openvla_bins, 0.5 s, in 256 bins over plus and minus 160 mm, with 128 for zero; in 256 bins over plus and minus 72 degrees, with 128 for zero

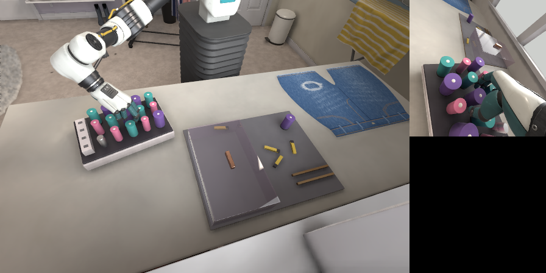R -278 -73 671, -7 57 82, 94 30 -13, 44, tips 15 17 124, 24 77 125, 6 76 125, -10 41 60, -22 40 54. Base. Camera 621, 8 -57 -82

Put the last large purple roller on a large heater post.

152 105 99 128 128 127 123 128 128 128 128 129 128 128 128 128 128 128 130 129 127 132 128 128 128
